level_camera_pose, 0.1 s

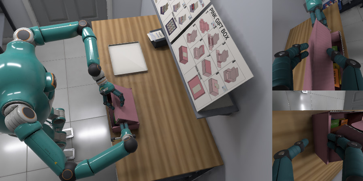R 12 1229 452, -12 81 57, -17 -59 79, 47, tips 0 -32 145, 12 32 147, -12 32 147. L -33 1145 576, 54 59 -60, -81 57 -17, 45, tips 0 31 146, 12 -30 147, -12 -31 147. Base. Camera 2120, 6 86 51, 100 -7 0
R503807363488581557483441579047t500500500i500500500m500500500 L492786394554559440419557483045t500500500i500500500m500500500 B500500500

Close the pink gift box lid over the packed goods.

R503809363488582556484443580032t500501500i500492499m500493500 L495788395548562438414548481044m500501500
